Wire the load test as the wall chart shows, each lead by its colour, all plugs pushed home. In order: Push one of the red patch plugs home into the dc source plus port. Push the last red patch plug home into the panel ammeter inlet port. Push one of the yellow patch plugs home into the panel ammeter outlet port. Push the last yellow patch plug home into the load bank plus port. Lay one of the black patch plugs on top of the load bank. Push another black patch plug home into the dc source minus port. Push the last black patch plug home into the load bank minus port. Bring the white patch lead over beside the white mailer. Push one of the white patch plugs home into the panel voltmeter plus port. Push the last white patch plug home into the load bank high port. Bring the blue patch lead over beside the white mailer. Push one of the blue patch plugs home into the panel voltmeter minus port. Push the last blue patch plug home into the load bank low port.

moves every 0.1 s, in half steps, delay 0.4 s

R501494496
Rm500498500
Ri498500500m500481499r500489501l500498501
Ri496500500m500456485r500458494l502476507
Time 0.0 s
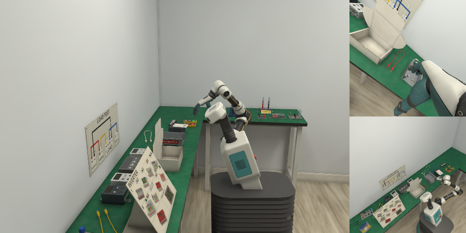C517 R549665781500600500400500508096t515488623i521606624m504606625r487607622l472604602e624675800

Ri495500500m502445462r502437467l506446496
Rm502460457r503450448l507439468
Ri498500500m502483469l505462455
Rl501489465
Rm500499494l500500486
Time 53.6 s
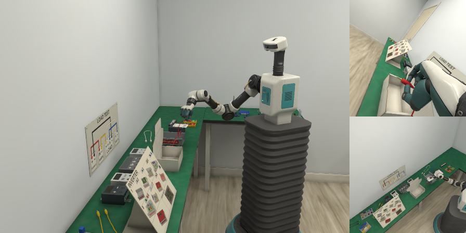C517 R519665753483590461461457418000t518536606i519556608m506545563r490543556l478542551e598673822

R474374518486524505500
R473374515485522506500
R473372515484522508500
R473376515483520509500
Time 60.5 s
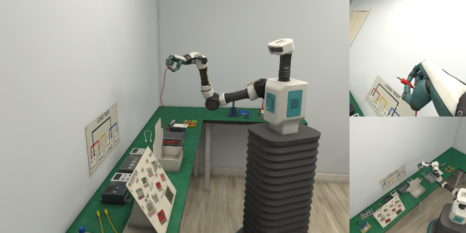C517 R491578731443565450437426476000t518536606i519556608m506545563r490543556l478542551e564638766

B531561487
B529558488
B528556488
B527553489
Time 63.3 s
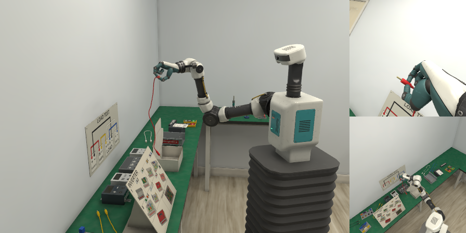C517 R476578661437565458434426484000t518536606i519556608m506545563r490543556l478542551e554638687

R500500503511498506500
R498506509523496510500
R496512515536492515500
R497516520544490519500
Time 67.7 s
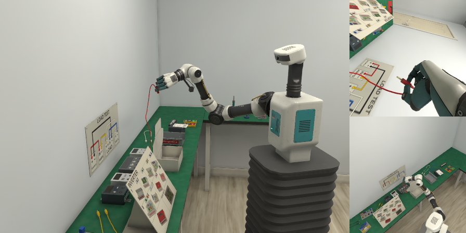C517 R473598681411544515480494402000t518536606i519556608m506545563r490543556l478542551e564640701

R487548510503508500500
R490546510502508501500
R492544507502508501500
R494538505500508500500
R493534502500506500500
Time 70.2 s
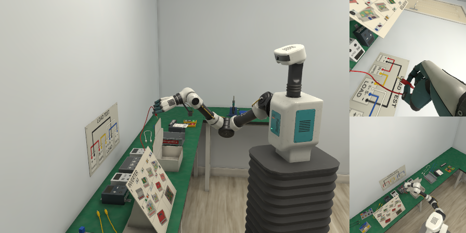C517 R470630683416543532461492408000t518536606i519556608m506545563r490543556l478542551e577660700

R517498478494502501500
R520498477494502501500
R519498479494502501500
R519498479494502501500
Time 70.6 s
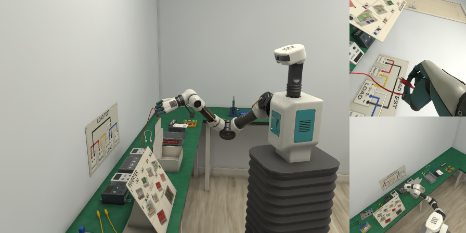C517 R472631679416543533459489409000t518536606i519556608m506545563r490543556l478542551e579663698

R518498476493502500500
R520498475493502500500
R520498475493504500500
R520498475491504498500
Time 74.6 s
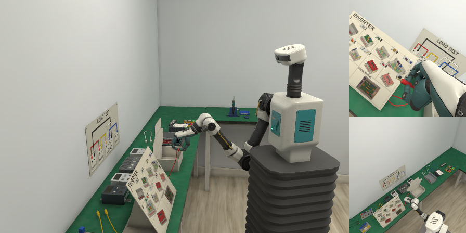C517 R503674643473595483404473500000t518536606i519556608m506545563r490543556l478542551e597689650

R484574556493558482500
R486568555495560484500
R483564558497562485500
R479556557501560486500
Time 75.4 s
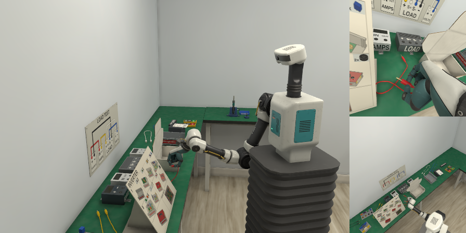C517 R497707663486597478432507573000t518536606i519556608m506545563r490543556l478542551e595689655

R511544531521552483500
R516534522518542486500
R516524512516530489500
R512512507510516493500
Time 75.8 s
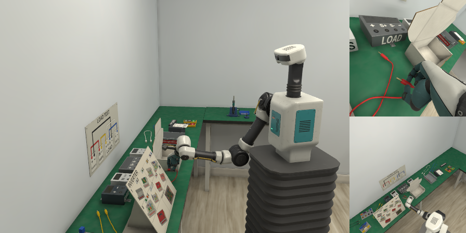C517 R493718675490599488469508595000t518536606i519556608m506545563r490543556l478542551e585684654

hold
hold
hold
hold
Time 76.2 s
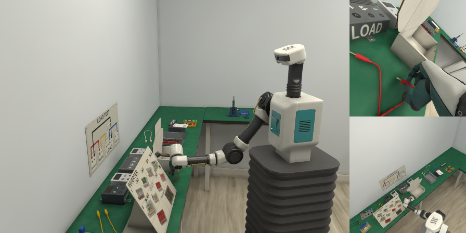C517 R495726680498600501497498600000t518536606i519556608m506545563r490543556l478542551e578679651

hold
R500496500
R500498500
hold
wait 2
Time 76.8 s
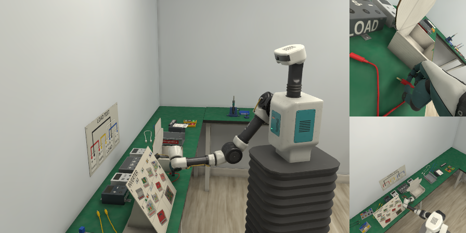C517 R496727681500600505501495600000t518536606i519556608m506545563r490543556l478542551e577679651

R501506498
R503518500
R504522498
R504520498498502499500
R501510498
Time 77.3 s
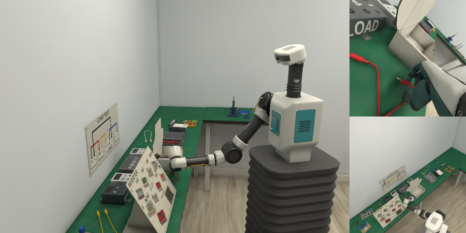C517 R496727681500600505501495600000t518536606i519556608m506545563r490543556l478542551e576679651

R501502498t503514494
hold
hold
Rt502508497i501491495
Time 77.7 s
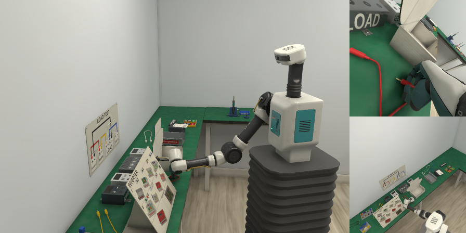C517 R496732681501600504501496600000t517536606i519556608m506545563r490543556l478542551e576679650

Rt500501500i500499500
Rt500498500i500502500
Rt500496499i500504499
Rt500492500i500508499m500499502r500499502l500499501
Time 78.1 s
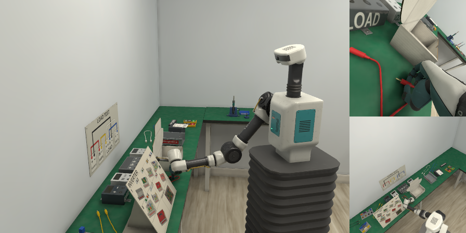C517 R496732681501600504502496600000t518536606i519556608m506545563r490543556l478542551e576678650

Rt500492501i499509499m500498506r500498503l500498503
Rt500497500i499505500m500498507r500497504l501498505
Rt500501500m500499507r500499506l500499503
Ri499499501m500500505
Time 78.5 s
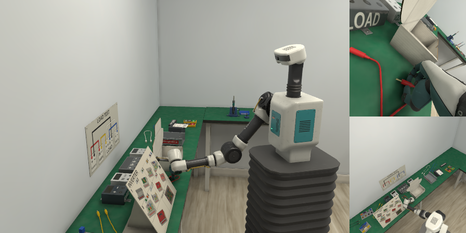C517 R496732681501600504502496600005t517532606i519559607m506545563r490543556l478542551e576678650

Rm500500504r500500504l500500502
hold
Rr500500502
Rl501500502
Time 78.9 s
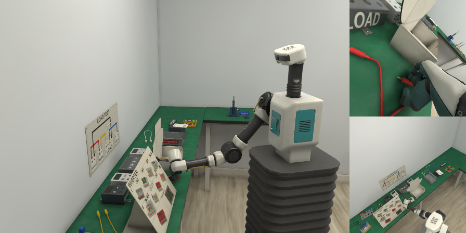C517 R496732681501600504502496600011t517528606i518566607m506543571r490540562l478540556e576678650

R503494500r500500501
R504474498
R510450497l500499501
R525440497500500503500
R544446499
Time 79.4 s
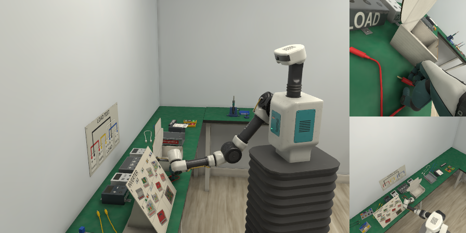C517 R496732681501600504502496600010t517529607i517565608m506543574r490541566l478540558e576678650

R552460497
R548470497
R531484496
R514492498
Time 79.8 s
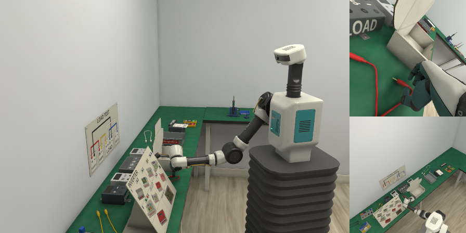C517 R498725681500600504502496600010t517529607i517565608m506543574r490540566l479539559e578680651

hold
hold
hold
R505484496
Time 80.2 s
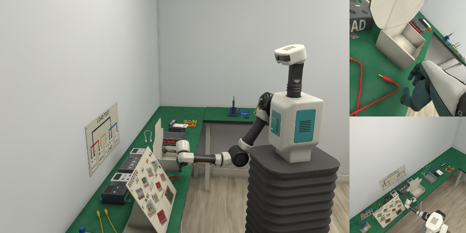C517 R507719681500600504502496600010t517529607i517565608m506543574r490540566l478539560e586685652

R511470496
R515466494
R515470497
R510482497
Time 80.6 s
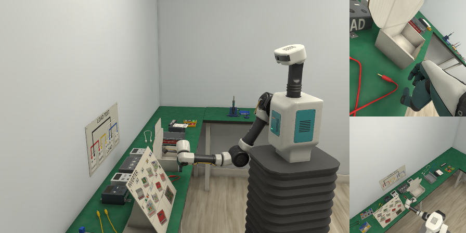C517 R507719681500600504502496600010t517529607i517565608m506543574r490540566l478539560e586685652

hold
hold
hold
Rt500497504i499504506
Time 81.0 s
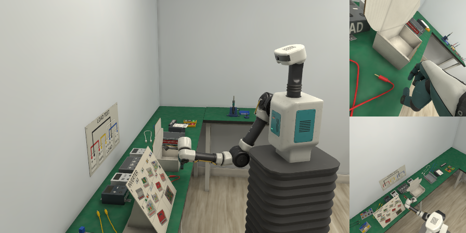C517 R509714680500600504502496600010t517529607i517565608m506543574r490540566l478539560e587685652

Rt501487514i498516515
Rt501473517i498531515
Rt499468512i499533508
Rt499473503
Rt497485499i500509499
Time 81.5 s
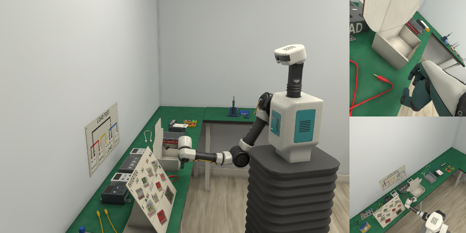C517 R510713680500600504502496600012t517528607i517567610m506543574r490540566l478539560e587685652

hold
hold
hold
hold
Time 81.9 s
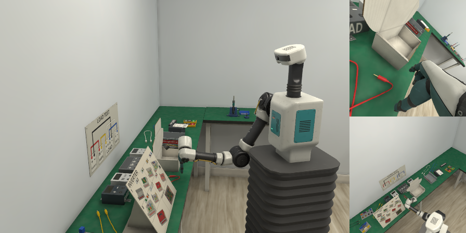C517 R510713680500600504502496600067t517492624i515604624m506543574r490540566l478539560e587685652

R527488514511488496500t500510501i500490502
R554482531522476491500t500516501i500481502
R571484549530464488500t500515501
R570488559533458487500t500512500i500488500
R569494558534454488500t500513500i500488500
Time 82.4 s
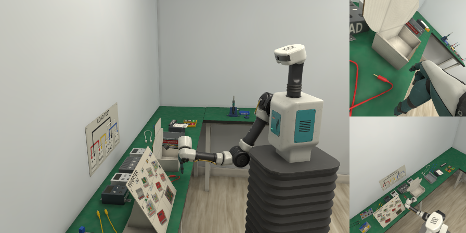C517 R510713680500600504502496600071t515488623i515606623m506543574r490540566l478539560e587685652

R567500551536454490500t500513500i500488500
R566506536537454491500t500511500i500488500
R569508522536452492500t500509500i500488500
R571510509533454493500t500509500i500489500
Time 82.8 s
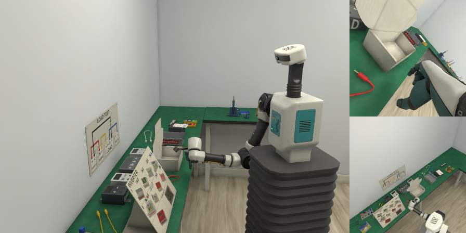C517 R522711690504597523479479595044t515505625i515586625m506543574r490540566l478539560e602691658

R567510501530456493500t500509500i500494500
R555508497526464492500t500501499i500497499
R542506495519472495500t501510498i502487497m500500499r500500498l501500499
R524502495510484497500t500502499i500497499m500501500r500499500l501500500
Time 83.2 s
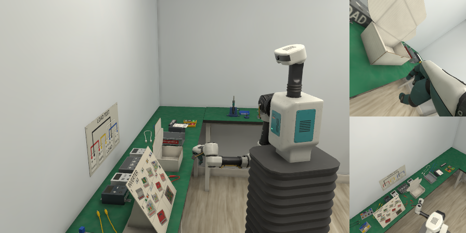C517 R535712700499588547447459575022t515520625i515571626m506543574r490540566l478539560e627693667

R507500498504494498500t501512497i502490497m500501498r500500498l500500499
R498498499t499500501i499506502m500500501r500500501l500500501
Rt500504499i500497499m499500500r500501500l500500499
Rt501512497i502488496m500500498r500501498l500501498
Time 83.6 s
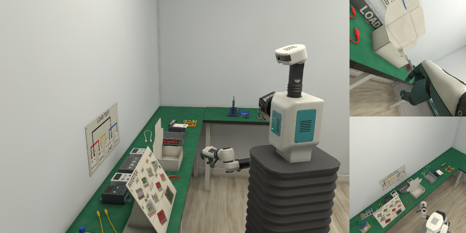C517 R547713700488578561429451550010t515527624i516562625m506543574r490540566l479539559e649688671

Rt499497501i499504501m500500501r500500501l500500501
Rt499493502l500500501
R497498498i498511503m500500502r500500502
hold
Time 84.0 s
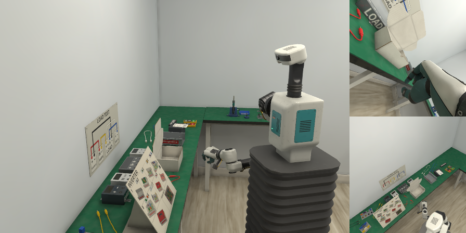C517 R548713700487577562427450547003t515533623i516559624m506544573r490540565l479539559e651687672

hold
R498498499
hold
hold
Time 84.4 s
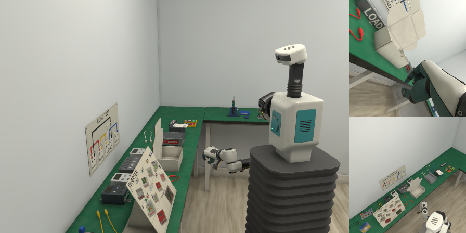C517 R548713700487577562427450547007t515531624i515562625m506544574r490540566l478539559e651687672

R498492499
R498480499e500482503
R500462497e500464503
R498446496e500452503
R500446497e500452503
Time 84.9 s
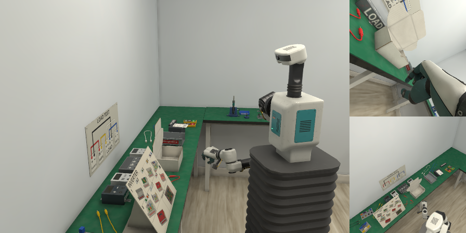C517 R548713700487577562427450547008t515530624i515563625m506544574r490541566l478539559e650687672

R500450497e500454503
R500458497e500454503
R498474499e502460501
R498490499
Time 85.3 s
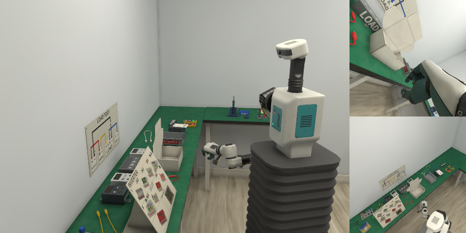C517 R547706700487577562427450547008t515530624i515563625m506544574r490541566l478539559e650682672

hold
hold
hold
hold
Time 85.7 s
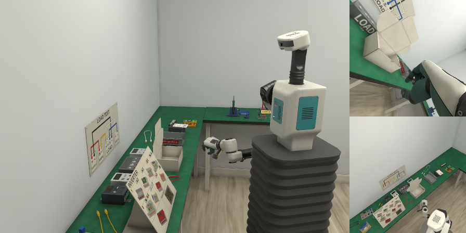C517 R548698700487577562427450547008t515530624i515563625m506544574r490541566l478539559e650673672

hold
B501496505
B502489516
B504481529
B506473540
